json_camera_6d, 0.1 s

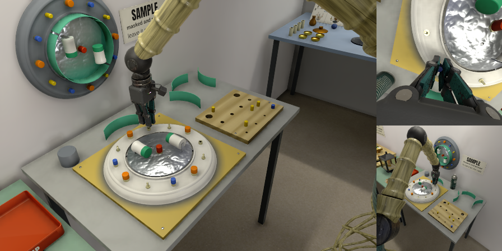R -150 -22 1087, 4 81 59, -51 52 -68, 9. Base. Camera 691, -3 -81 -59
{"arm": {"position": [-0.150, -0.022, 1.087], "rotation": [0.857, 0.278, -0.435, -0.515, 0.517, -0.683], "gripper": 0.009}, "base": [0.000, 0.000, 0.000]}

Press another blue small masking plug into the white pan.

{"arm": {"position": [-0.149, -0.020, 1.090], "rotation": [0.857, 0.278, -0.435, -0.515, 0.518, -0.683], "gripper": 0.000}, "base": [0.000, 0.000, 0.000]}
